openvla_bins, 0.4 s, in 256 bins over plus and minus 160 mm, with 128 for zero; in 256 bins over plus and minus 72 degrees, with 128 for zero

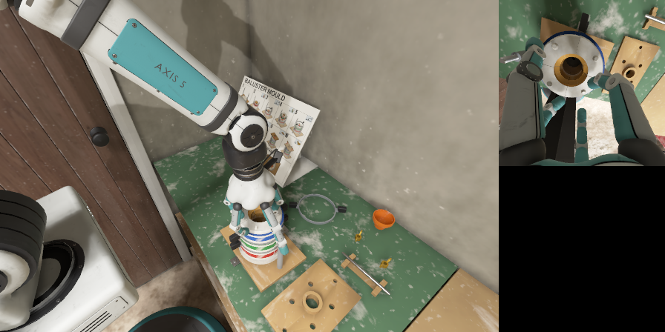R 16 121 558, 12 75 65, -6 66 -75, 142, tips 0 -95 146, 27 -9 147, 61 83 140, -23 32 147, -37 -12 147. Base. Camera 645, -6 -75 -66

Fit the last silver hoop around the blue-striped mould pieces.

128 132 131 128 134 134 228 128 128 128 128 128 128 128 128 128 128 128 128 128 128 128 128 128 128
